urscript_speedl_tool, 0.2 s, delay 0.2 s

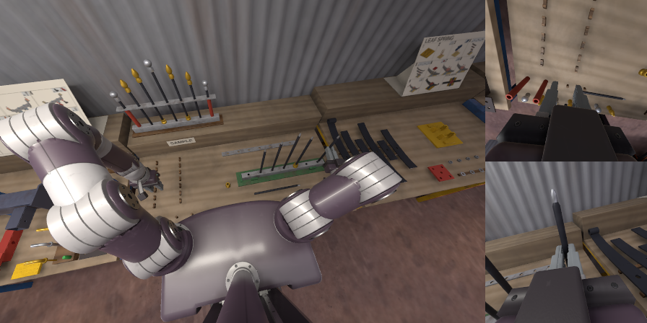R 447 710 462, -4 1 100, 100 1 4, 11. L -391 707 256, 0 100 -1, 98 0 20, 32. Base. Camera 907, 0 87 48, 100 0 0

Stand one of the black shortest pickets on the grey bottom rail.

speedl(in_tool([-0.021, -0.007, -0.004, 0.00, 0.03, 0.00]), a=5) # right
rq_move(254) # right
speedl(in_tool([0.000, 0.000, 0.000, 0.00, 0.00, 0.00]), a=5) # left
rq_move(168) # left
set_base([0.000, 0.000, 0.00])
